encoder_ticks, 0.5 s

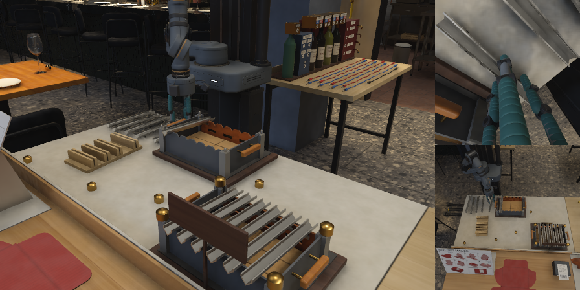R joints 70 -119 39 118 -7 27 48, 333 103 28, 1 0 -100, -9 -100 0, 49. Torso joints 723. Base. Camera 1200 1071 544, -67 -61 -41, -67 74 0
2845,693,2489,3388,1963,2354,2594,49,723,0,0,2048

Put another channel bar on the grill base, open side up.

2844,693,2487,3388,1963,2356,2593,28,723,0,0,2048
